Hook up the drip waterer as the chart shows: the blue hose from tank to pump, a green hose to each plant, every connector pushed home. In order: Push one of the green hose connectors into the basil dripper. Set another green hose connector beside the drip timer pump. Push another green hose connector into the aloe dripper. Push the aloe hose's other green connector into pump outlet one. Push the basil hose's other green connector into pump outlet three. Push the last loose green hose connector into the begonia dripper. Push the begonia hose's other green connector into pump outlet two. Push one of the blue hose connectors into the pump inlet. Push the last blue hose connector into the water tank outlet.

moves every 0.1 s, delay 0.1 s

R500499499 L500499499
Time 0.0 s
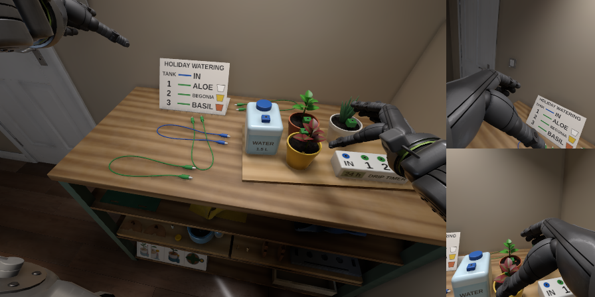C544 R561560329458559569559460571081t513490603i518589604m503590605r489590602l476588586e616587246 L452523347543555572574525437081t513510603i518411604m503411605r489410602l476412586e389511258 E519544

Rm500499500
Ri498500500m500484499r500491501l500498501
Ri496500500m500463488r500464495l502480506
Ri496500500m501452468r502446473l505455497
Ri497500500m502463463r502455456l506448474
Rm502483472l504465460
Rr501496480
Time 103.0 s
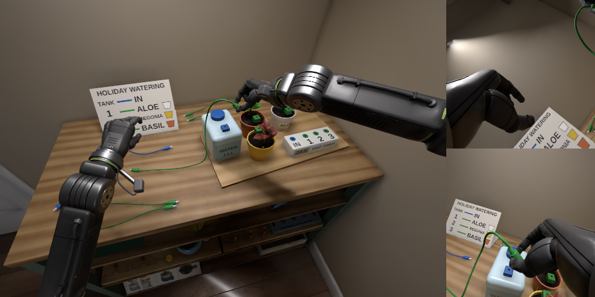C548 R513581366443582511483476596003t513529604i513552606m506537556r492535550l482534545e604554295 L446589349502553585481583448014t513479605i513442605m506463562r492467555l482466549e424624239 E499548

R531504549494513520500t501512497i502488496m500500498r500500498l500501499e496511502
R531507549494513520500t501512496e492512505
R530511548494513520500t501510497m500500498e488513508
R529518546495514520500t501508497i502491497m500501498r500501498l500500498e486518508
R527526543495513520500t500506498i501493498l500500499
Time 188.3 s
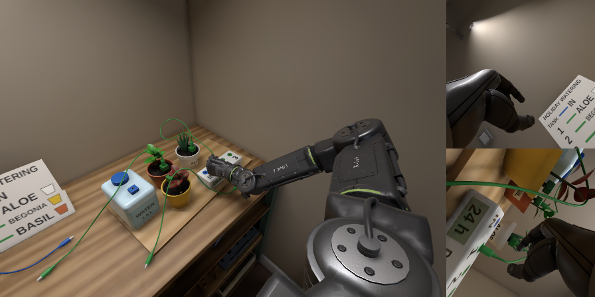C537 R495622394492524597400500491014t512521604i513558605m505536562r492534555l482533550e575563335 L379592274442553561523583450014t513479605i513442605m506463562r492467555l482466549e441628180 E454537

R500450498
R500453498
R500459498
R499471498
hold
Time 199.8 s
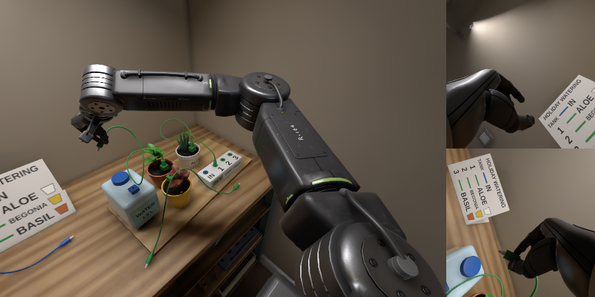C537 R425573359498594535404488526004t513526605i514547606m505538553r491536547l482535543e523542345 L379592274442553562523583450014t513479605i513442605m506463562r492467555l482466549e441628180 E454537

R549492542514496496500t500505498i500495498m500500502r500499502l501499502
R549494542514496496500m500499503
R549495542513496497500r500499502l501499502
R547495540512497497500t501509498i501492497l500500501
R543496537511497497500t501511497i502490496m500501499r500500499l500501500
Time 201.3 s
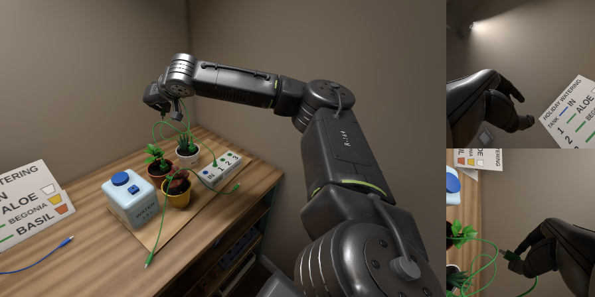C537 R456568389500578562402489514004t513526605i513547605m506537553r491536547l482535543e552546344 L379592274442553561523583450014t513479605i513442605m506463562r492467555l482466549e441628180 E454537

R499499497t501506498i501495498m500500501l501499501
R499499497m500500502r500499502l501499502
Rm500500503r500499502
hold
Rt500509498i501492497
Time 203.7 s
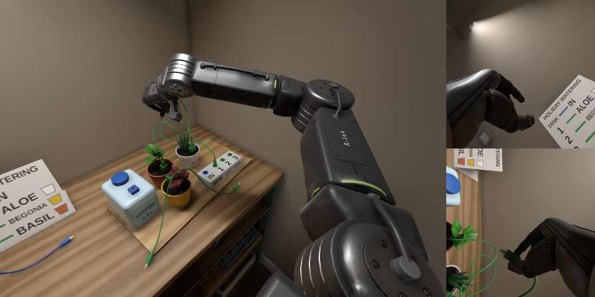C537 R456568388500578562402489514005t513525605i513548605m506537557r492535551l482534546e551546344 L379592274442553561523583450014t513479605i513442605m506463562r492467555l482466549e441628180 E454537

R519501510
R531502517
R540503522e528503492
R547507526502499500500
R552510529505498499500
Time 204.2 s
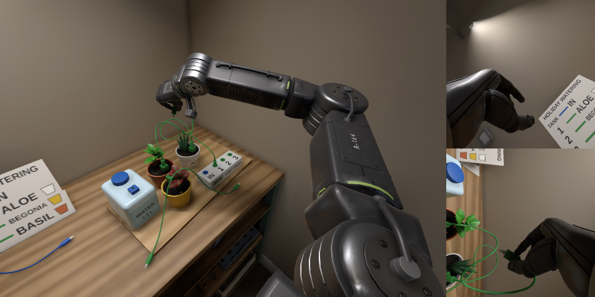C537 R465569394500578562402489514005t513525605i513548605m506537557r492535551l482534546e557547343 L379592274442553561523583450014t513479605i513442605m506463562r492467555l482466549e441628180 E454537

R553516530510497498500
R553521530513496497500
R551527529516496497500
R549531528517496496500
R546536526518495496500
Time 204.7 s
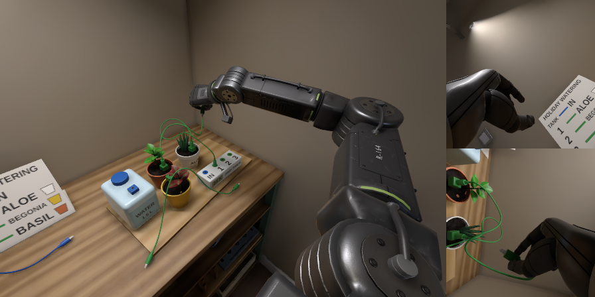C537 R486576407498568573401490507005t513525605i513548605m506537557r492535551l482534546e572552337 L379592274442553561523583450014t513479605i513442605m506463562r492467555l482466549e440628180 E454537

R544540525518495496500
R541545523518495496500
R537547520517496496500
R527542513514496497500
R517535507510496498500
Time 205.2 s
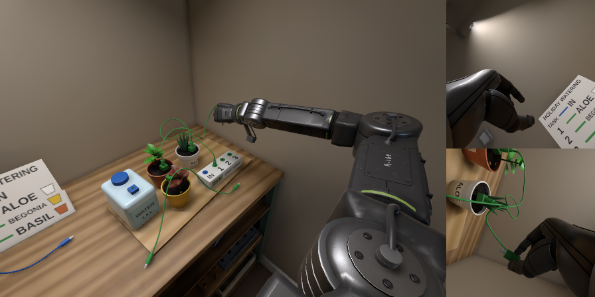C537 R502593418497548587400494499005t513525605i513548605m506537557r492535551l482534546e580556332 L379592274442553561523583450014t513479605i513442605m506463562r492467555l482466549e440628180 E454537

R510529502508497498500
R507526501507497498500
R506526500507498498500
R507530500508497498500
R507535500510497498500
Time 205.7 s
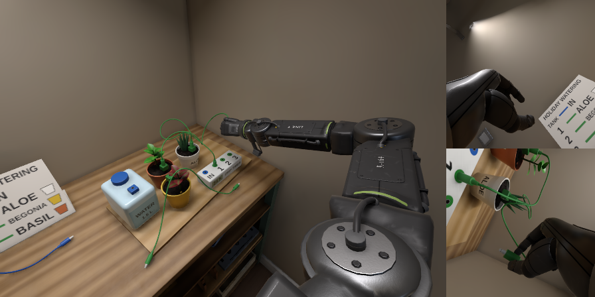C537 R507605420495539592400497495005t513525605i513548605m506537557r492535551l482534546e580559332 L379592274442553561523583450014t513479605i513442605m506463562r492467555l482466549e440628180 E454537

R505538499509496498500t500506498
R502536498507497499500
R501528498
R501516498502499500500t500507498i501493498
Rt500509498i501492497m500500499r500500499l500500499
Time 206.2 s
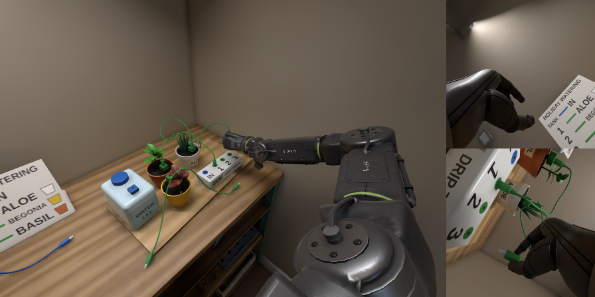C537 R508618421492530595400500492005t513525605i513548605m506537557r492535551l482534546e577565333 L379592274442553561523583450014t513479605i513442605m506463562r492467555l482466549e440628180 E454537

Ri502491497m500500498r500501498
Rt501509498l500500498
Rm500500498r500501498l500501499
Ri501493498
Rt502508498
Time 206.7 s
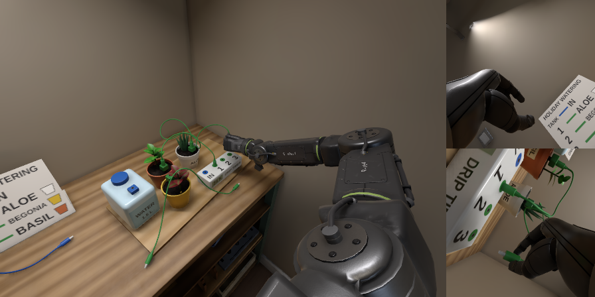C537 R508619421492529595400500491005t512525605i514547605m506537555r492536548l482534544e577566333 L379592274442553561523583450014t513479605i513442605m506463562r492467555l482466549e440628180 E454537

R499501498
R497510500t502507499i500494498m500500501r500500501
R495521502t501506499r500499501l500499501
R495526502i500495498m500500502
R496525500r500499501
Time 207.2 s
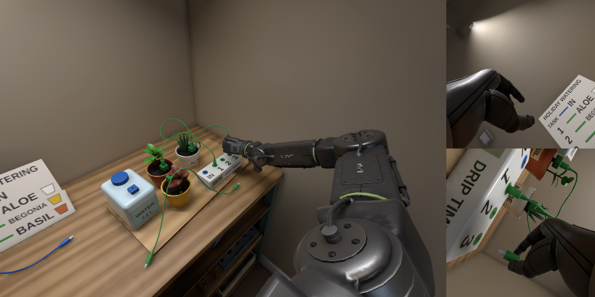C537 R507624421491529595400500491005t512525605i514547605m506537555r492535549l482534545e575568334 L379592274442553561523583450014t513479605i513442605m506463562r492467555l482466549e440628180 E454537

R498520499r500500501l501500501
R500514498m500499501
R500510498
R500506499
R500505499
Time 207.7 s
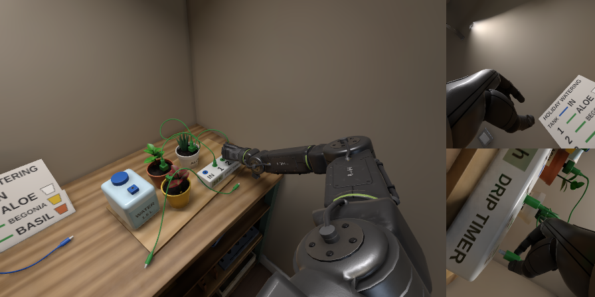C537 R507631421491529595400500491005t512525605i513547605m506537557r492535550l482534546e572573335 L379592274442553561523583450014t513479605i513442605m506463562r492467555l482466549e440628180 E454537

R500504499
R501502498
R502501497
R503500497
R503500498
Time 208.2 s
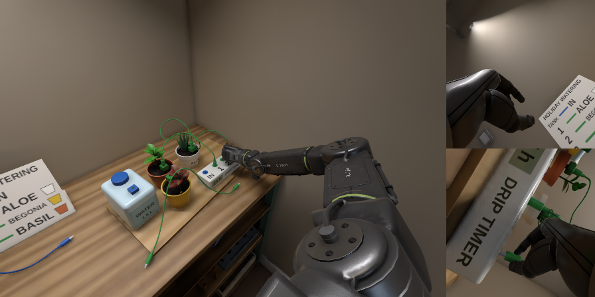C537 R507632421492529595400500491004t511525605i513548605m506536557r492535550l482534546e571573335 L379592274442553561523583450014t513479605i513442605m506463562r492467555l482466549e440628180 E454537

R503500498t503506498r500500501
hold
hold
Rt503509498i501491497r500500499
Rt503514496i502487495m500501498r500500498l500500499
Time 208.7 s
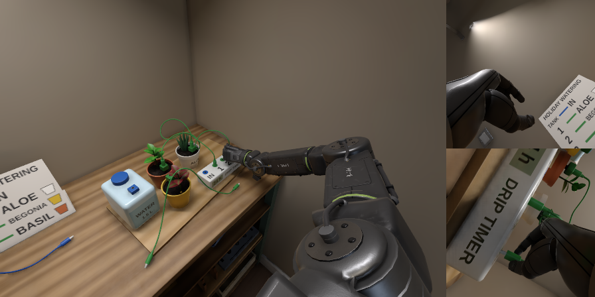C537 R508632421492529595400500491004t512526605i513548605m506536557r492535551l482534546e572573335 L379592274442553561523583450014t513479605i513442605m506463562r492467555l482466549e440628181 E454537

Rt503518494i503482492m500500498l500500498
Rm500500498r500500498
Rt503516495i502483493m500500498
Rt503514496i500483493r499501498l500501499
hold
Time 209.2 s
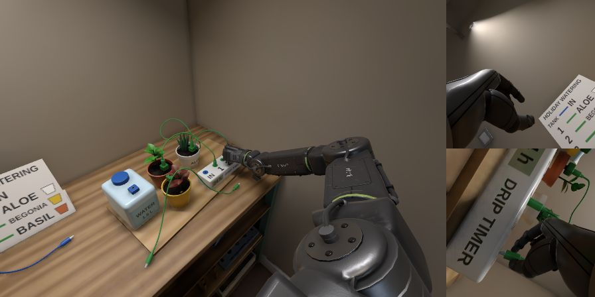C537 R508632421491529595400500491001t513528604i524546605m506537554r492535548l482534544e572573335 L379592274442553561523583450014t513479605i513442605m506463562r492467555l482466549e441628181 E454537

Rt504512496i491485493m500501499l500501499
Rt506510497i491487494
Rt505508498i491490496
Rt504507498i494492497
Rt503505499i499497499m500499501r500500501l500499501
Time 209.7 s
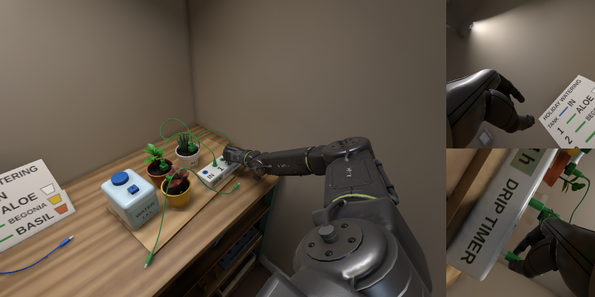C537 R508633421492529595400500491004t513526605i514546605m506538553r491536547l482535543e572573335 L379592274442553561523583450014t513479605i513442605m506463562r492467555l482466549e440628180 E454537

Rt502506498m500499503r500499502l500499502
Rt501505498i500498499r500499503l501499503
Rt501504499i500498499m500500503r500499503
Rt501505499i500496499m500500503l501499502
Rt501506499m500500502
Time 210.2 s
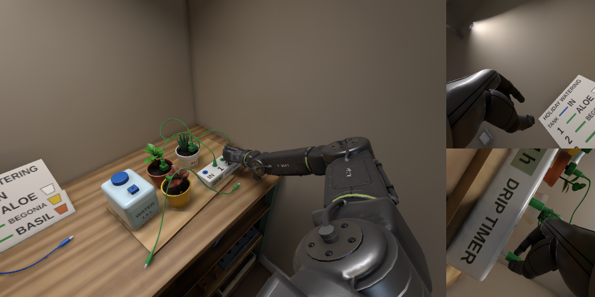C537 R508633421492529595400500491004t513526605i513547605m506537556r491535550l482534546e572573335 L379592274442553561523583450014t513479605i513442605m506463562r492467555l482466549e440628180 E454537

Rt500507498i501495498m499500500r500500499l500500499
Rt499500501i500504501m499500505r500500502l500500501
Ri499505501
Rt499498501
Rr500500502l500500501
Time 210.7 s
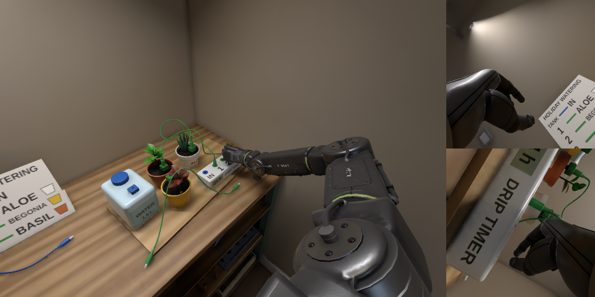C537 R508633421492529595400500491000t513530605i514547605m505537562r491534552l482533547e572573335 L379592274442553561523583450014t513479605i513442605m506463562r492467555l482466549e440628180 E454537

Ri500501500l500500501
Rr500500502l500500501
Rl500500501
Rl500500501
R500496499t500497500i499503500r500499501
R499485497t500491500i499509500l501500501
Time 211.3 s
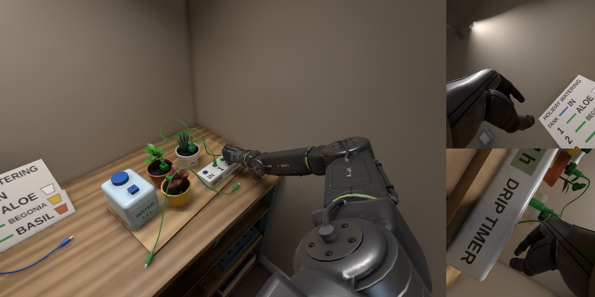C537 R508633421492529595400500491000t513530604i514548605m505537563r491534555l482533549e572573335 L379592274442553561523583450014t513479605i513442605m506463562r492467555l482466549e440628180 E454537

R499472496499501500500t500491500i499510500
R499468496494505502500
R498471496488509503500
R497476495483512505500i500501500
R496479494481513505500
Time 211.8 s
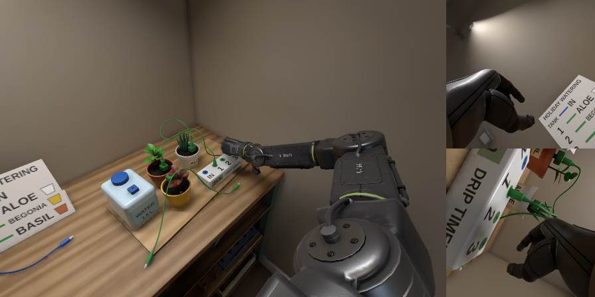C537 R508624420497536593400498498014t513521604i513558605m505537563r491533556l482533550e575568334 L379592274442553561523583450014t513479605i513442605m506463562r492467555l482466549e440628180 E454537

R496481493480514505500
R497481493480514505500
R497482493480514505500
R497483493480514505500
R497483493479514505500
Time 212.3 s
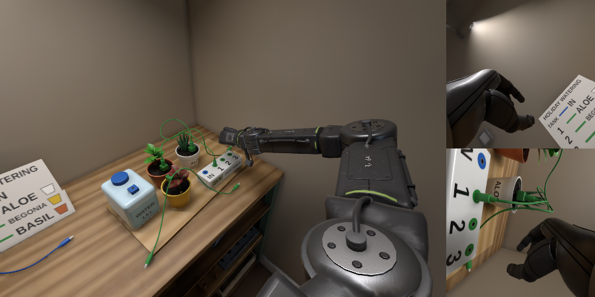C537 R507617418511560580402492519015t513521604i513558605m505537563r491533556l482533550e576562334 L379592274442553561523583450014t513479605i513442605m506463562r492467555l482466549e440628180 E454537

R497483492479514505500
R497483492479514505500
R497483492480514505500
R497483492480515505500
R497482492480514505500
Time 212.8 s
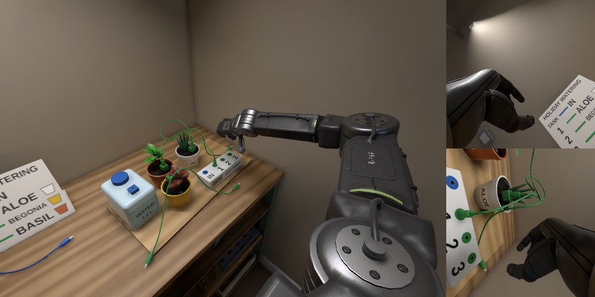C537 R506611415520580557408494540015t513521604i513558605m505537563r491533556l482533550e575559335 L379592274442553561523583450014t513479605i513442605m506463562r492467555l482466549e440628180 E454537

R497480492481514505500
R497478490483512505500
R497476487489508503500
R497474486
R498480489498502500500
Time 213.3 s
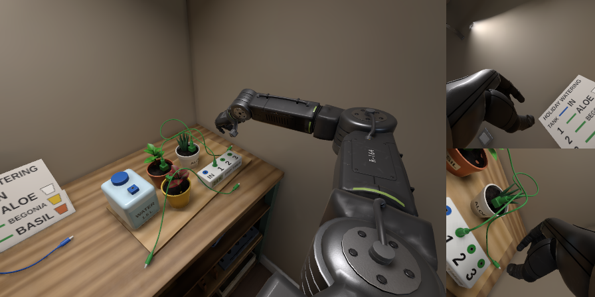C537 R505603411522592534416500555015t513521604i513558605m505537563r491533556l482533550e572557337 L379592274442553561523583450014t513479605i513442605m506463562r492467555l482466549e440628180 E454537

hold
R499495496
hold
hold
hold
B503497499
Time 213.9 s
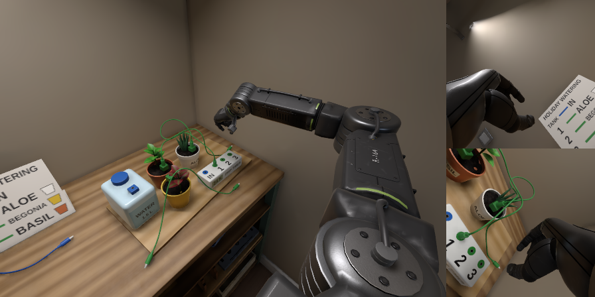C537 R505600409522592532417500556015t513521604i513558605m505537563r491533556l482533550e573556336 L379592274442553561523583450014t513479605i513442605m506463562r492467555l482466549e440628180 E454537

B513489498
B525479496
B532473495
B531473495
B524480496
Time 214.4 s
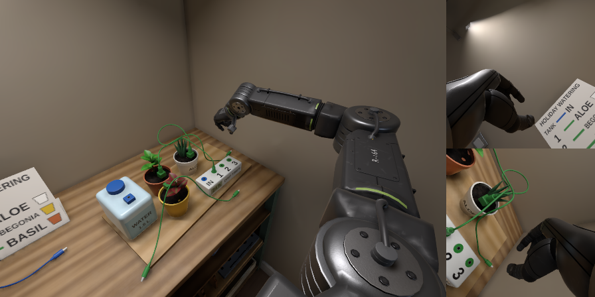C537 R505599410522592533417500556015t513521604i513558605m505537563r491533556l482533550e573556338 L379592274442553562523584450014t513479605i513442605m506463562r492467555l482466549e440628182 E454537

B511491498
hold
hold
hold
hold
